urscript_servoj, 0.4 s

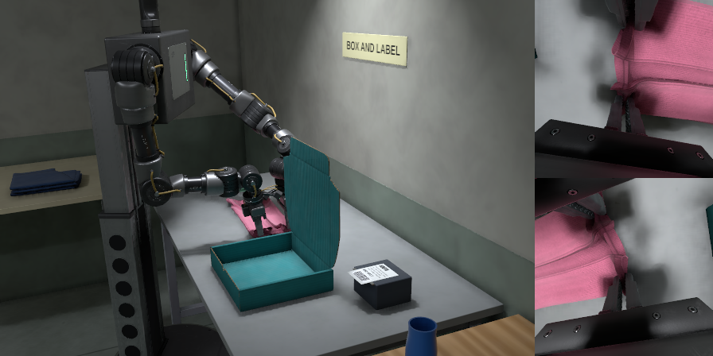R joints -3 -6 -24 94 3 -85 0, 384 -58 25, 9 15 -98, 35 -93 -11, 8. L joints 50 -4 -80 51 -66 -42 -28, 485 -2 28, 8 2 -100, -35 94 -1, 8. Torso joints 933. Base. Camera 647 -1800 781, -12 94 -30, 99 12 -4
servoj([-0.0524, -0.0981, -0.4114, 1.6441, 0.0467, -1.4895, 0.0043]) # right
rq_move(237) # right
servoj([0.8646, -0.0753, -1.3957, 0.8820, -1.1599, -0.7272, -0.4800]) # left
rq_move(237) # left
set_torso([0.933])
set_base([0.000, 0.000, 0.0000])

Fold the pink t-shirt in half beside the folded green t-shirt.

servoj([-0.0824, -0.1019, -0.4349, 1.7577, 0.0764, -1.5335, -0.0023]) # right
rq_move(248) # right
servoj([0.8844, 0.0371, -1.4097, 1.1477, -1.2134, -0.7404, -0.3163]) # left
rq_move(236) # left
set_base([0.000, 0.000, -0.0002])
